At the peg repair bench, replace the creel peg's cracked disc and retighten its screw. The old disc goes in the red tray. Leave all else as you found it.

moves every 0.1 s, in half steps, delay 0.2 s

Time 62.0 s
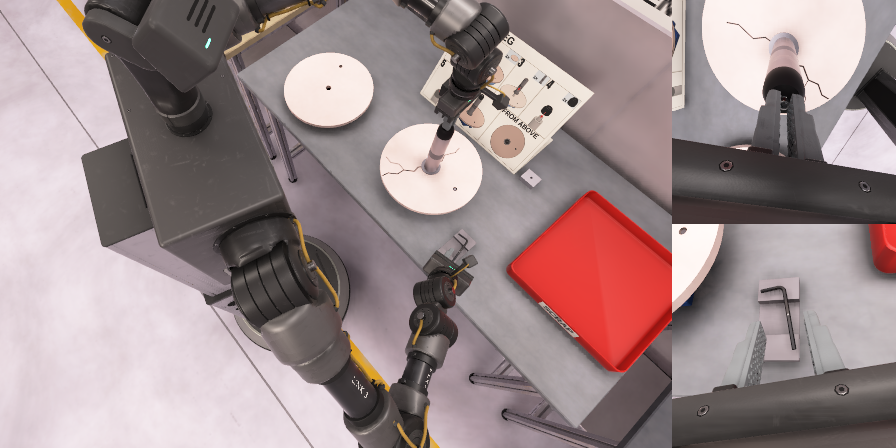C570 R575750318549565558577500436036e520692218 L564701389500600500446500416009e512614418

L500500500500388500500
L500500500500430500500
L500500500499472502500
hold
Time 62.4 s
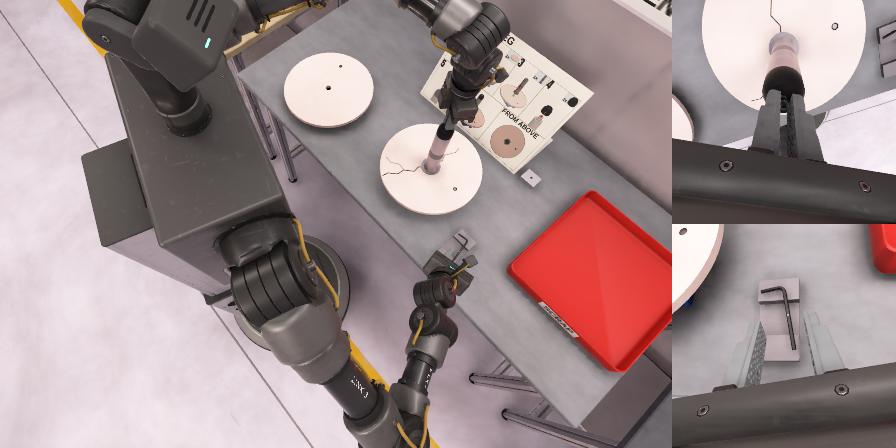C570 R575750318549565558577500436036e520692218 L564701389500600500524500403009e512617418

L498500499
hold
hold
L500500500500500500540
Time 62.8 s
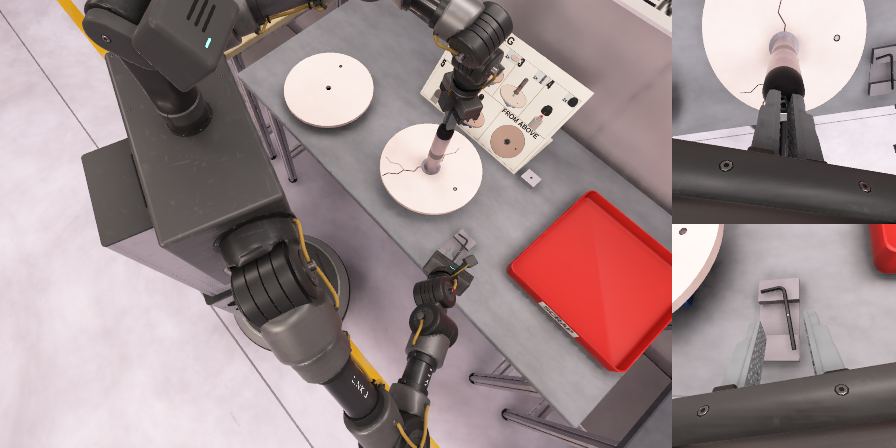C570 R575750318549565558577500436036e520692218 L564701390500600500529500404009e512617418

L500500500500500500540
L500500500500500500540
L500500500500500500540
L500500500500500500532
hold
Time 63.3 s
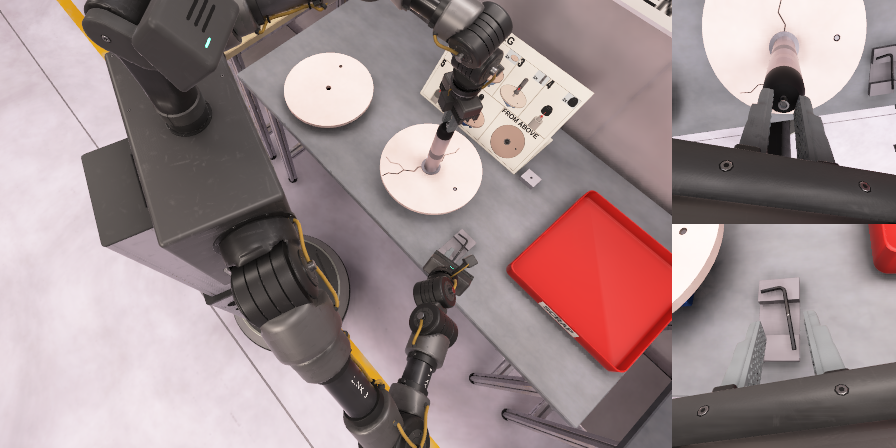C570 R575750318549565558577500436036e520692218 L564701390500600500529500404035e512617418

hold
hold
L499502502
L499510502
L500520500e499506504
